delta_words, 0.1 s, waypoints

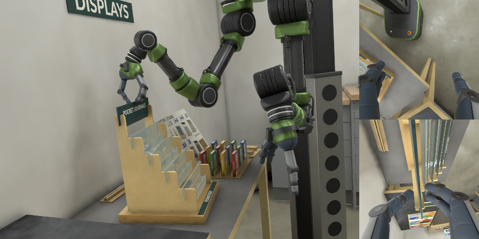R -183 100 1188, 1 93 -38, 96 -11 -24, 23, tips 0 -20 146, 12 20 146, -12 20 146. L 227 298 809, -5 97 26, 20 26 -94, 126, tips 0 75 145, 12 -74 147, -12 -74 147. Base. Camera 504, -2 16 99, 99 11 0

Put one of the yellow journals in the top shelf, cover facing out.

R right 21 up 28 away 8 tipaway 3 ccw 1 tipleft 5 open 9t500495500i500503500m500503500 L right 0 tipaway 0 B500500500
